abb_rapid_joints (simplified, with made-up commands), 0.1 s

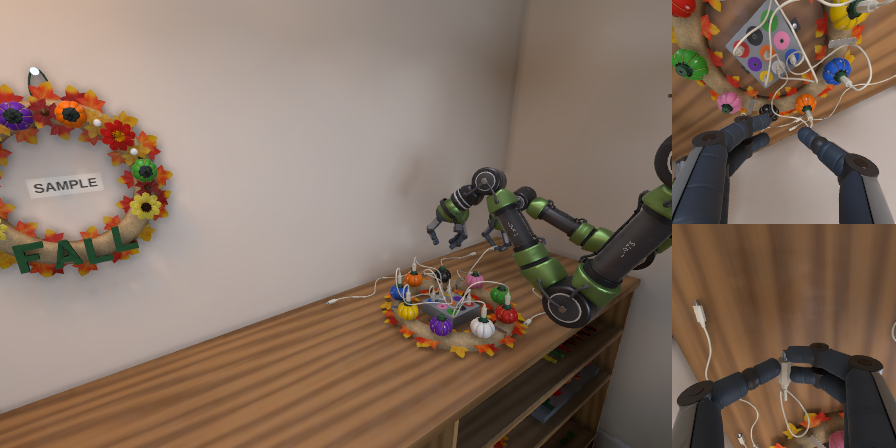R joints -11 24 90 -10 -72 -166, 666 -123 88, 4 0 -100, -100 6 -4, 5, tips 0 -12 127, 12 10 130, -12 12 130. L joints 4 18 125 -19 -96 -137, 590 266 234, 33 -16 -93, 64 76 9, 29, tips 0 24 145, 12 -23 147, -12 -23 147. Torso joints 612. Base. Camera -89 1071 630, 81 -50 -31, -53 -85 -3
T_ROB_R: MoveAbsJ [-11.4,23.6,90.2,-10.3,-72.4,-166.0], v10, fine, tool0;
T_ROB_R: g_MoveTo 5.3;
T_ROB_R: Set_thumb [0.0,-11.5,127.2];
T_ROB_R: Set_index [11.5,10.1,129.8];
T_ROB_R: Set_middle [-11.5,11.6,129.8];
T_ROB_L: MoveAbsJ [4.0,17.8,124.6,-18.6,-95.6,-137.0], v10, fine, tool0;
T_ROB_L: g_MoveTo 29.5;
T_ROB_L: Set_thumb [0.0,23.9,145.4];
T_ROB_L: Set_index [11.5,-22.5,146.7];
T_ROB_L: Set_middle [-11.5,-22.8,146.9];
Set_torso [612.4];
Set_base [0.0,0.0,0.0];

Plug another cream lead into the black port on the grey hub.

T_ROB_R: MoveAbsJ [-13.3,27.5,96.6,-13.7,-81.3,-165.1], v300, fine, tool0;
T_ROB_R: g_MoveTo 0.0;
T_ROB_R: Set_thumb [0.0,-3.9,122.6];
T_ROB_R: Set_index [11.5,4.0,126.9];
T_ROB_R: Set_middle [-11.5,4.8,126.0];
T_ROB_L: MoveAbsJ [5.2,19.9,121.7,-13.2,-97.3,-130.6], v300, fine, tool0;
T_ROB_L: Set_thumb [0.0,24.0,145.8];
T_ROB_L: Set_index [11.5,-22.4,146.8];
T_ROB_L: Set_middle [-11.5,-22.7,146.9];
Set_base [-0.1,0.0,0.0];
